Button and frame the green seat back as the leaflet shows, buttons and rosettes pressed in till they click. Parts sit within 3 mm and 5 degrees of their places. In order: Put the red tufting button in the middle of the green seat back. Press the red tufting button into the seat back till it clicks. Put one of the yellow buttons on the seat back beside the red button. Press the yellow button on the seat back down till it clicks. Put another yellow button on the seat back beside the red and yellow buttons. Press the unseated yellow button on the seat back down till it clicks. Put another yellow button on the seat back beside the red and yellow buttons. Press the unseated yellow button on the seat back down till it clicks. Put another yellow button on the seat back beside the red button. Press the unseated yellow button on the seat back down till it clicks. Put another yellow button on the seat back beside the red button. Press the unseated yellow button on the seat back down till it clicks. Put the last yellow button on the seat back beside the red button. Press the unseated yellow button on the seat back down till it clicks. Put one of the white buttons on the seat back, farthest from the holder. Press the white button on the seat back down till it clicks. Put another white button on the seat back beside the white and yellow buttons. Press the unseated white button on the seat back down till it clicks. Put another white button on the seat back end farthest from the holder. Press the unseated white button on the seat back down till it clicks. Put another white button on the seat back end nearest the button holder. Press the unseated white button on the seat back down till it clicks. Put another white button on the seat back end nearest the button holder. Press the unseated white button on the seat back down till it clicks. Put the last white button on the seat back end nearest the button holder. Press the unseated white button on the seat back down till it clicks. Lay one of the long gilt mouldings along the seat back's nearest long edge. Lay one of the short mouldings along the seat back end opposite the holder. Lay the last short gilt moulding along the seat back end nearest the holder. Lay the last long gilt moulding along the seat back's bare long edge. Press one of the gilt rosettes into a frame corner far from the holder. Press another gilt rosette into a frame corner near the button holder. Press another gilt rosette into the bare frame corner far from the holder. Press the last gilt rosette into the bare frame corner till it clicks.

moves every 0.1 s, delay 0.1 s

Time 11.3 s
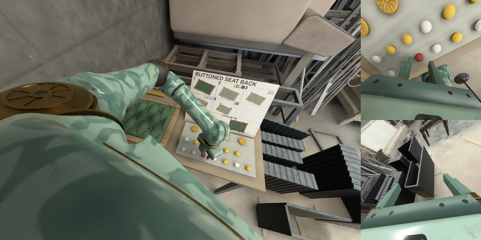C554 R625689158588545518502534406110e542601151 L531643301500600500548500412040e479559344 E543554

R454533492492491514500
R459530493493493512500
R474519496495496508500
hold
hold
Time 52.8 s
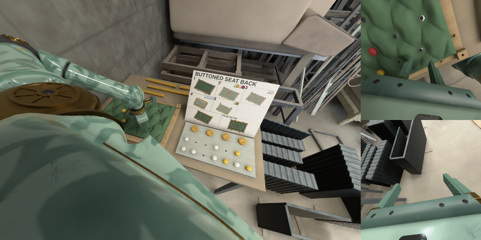C554 R601706155571567521509521403110e540600149 L456635336499600500548500412040e399536326 E543554

L551500479
L551500479e544517530
L550500479500500499500e549514528
L550499479
L550500479
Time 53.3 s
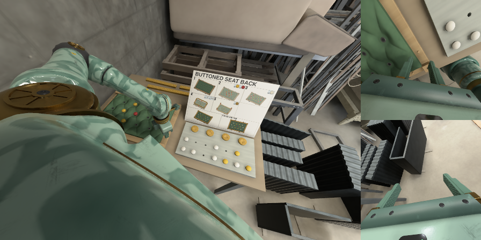C554 R601706155571567521509521403110e540600149 L483635325500600500548500412040e421546342 E543554

L550500479
L550500478
L550499479
L550499479
L550500479
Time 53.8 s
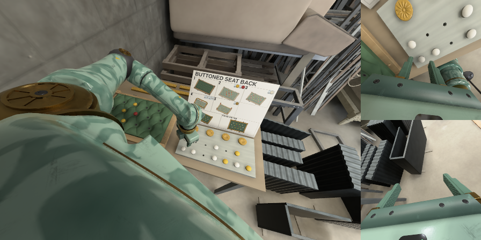C554 R601706155571567521509521403110e540600149 L510635313500600500548500412040e453554349 E543554

L550500479
L550499479
L550499479
L549500479
L548503480
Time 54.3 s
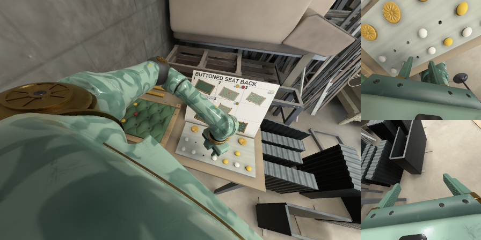C554 R601706155571567521509521403110e540600149 L541635300499600500548500412040e488558340 E543554

L543507482
L527514489
L511518496
L502513500
hold
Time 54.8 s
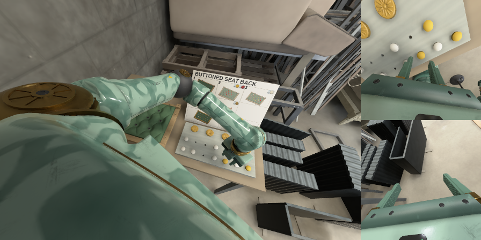C554 R601706155571567521509521403110e540600149 L556641293499600500548500412040e499563332 E543554

hold
hold
hold
hold
hold
L500509500
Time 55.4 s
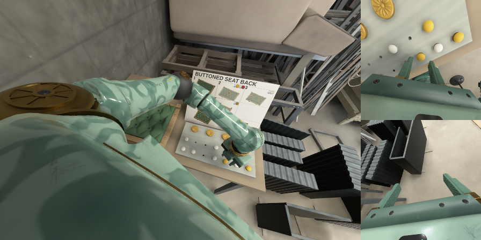C554 R601706155571567521509521403110e540600149 L556642293500600500548500412040e499563332 E543554

L500518501
L500520501
L500516500
L500508499
hold
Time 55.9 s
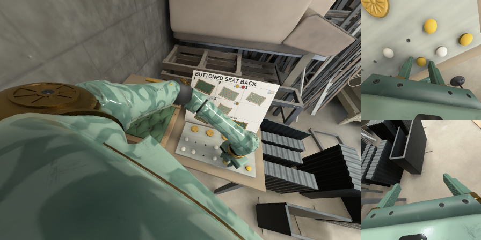C554 R601706155571567521509521403110e540600149 L556650294500600500548500412040e499568329 E543554

hold
L500499500500500500460
hold
L500500500
hold
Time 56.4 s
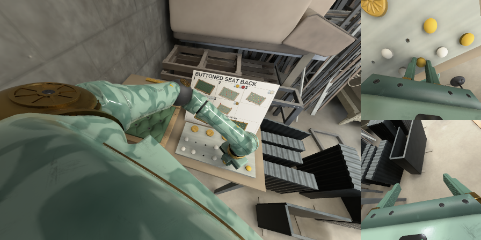C554 R601706155571567521509521403110e540600149 L557650294500600500548500412024e499568329 E543554

L499498500
L499488500
L499476501
L493465506
L484460513
L472472521
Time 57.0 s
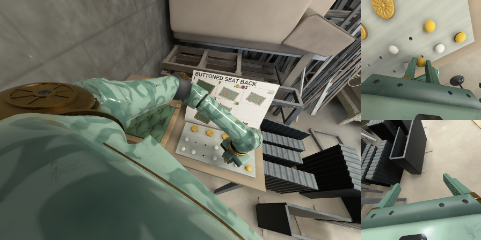C554 R601706155571567522509521403110e540600149 L555641295500600500548500412024e497563333 E543554

L462486529
L457495533
L456499534
L457501534
L457501533
